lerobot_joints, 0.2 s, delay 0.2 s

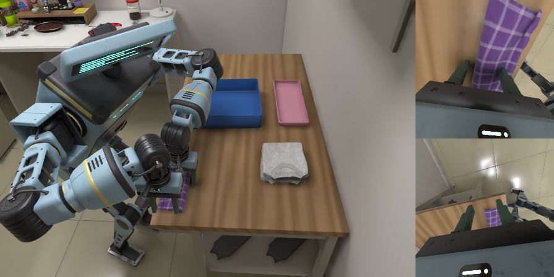R joints 139 56 -87 106 101 -102 -58, 503 -295 138, 1 0 -100, -94 -34 -1, 50. L joints 139 -5 -103 88 -76 77 19, 441 -104 19, 0 0 -100, -94 -33 0, 66. Torso joints 268. Base. Camera 871 -722 874, -34 66 -67, 91 42 -5
{"right_j1.pos": 139.4, "right_j2.pos": 55.9, "right_j3.pos": -86.8, "right_j4.pos": 106.1, "right_j5.pos": 101.1, "right_j6.pos": -101.7, "right_j7.pos": -58.1, "right_grip.pos": 45, "left_j1.pos": 138.6, "left_j2.pos": -4.9, "left_j3.pos": -103.3, "left_j4.pos": 87.7, "left_j5.pos": -75.7, "left_j6.pos": 76.7, "left_j7.pos": 18.6, "left_grip.pos": 60, "t1.pos": 268.2, "forward.pos": 0.0, "left.pos": 0.0, "turn_left.pos": 0.0}

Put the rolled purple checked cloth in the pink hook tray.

{"right_j1.pos": 139.4, "right_j2.pos": 55.9, "right_j3.pos": -86.8, "right_j4.pos": 106.1, "right_j5.pos": 101.1, "right_j6.pos": -101.7, "right_j7.pos": -58.2, "right_grip.pos": 45, "left_j1.pos": 138.4, "left_j2.pos": -4.9, "left_j3.pos": -103.5, "left_j4.pos": 87.8, "left_j5.pos": -76.0, "left_j6.pos": 76.5, "left_j7.pos": 18.7, "left_grip.pos": 24, "t1.pos": 268.2, "forward.pos": 0.0, "left.pos": 0.1, "turn_left.pos": 0.0}
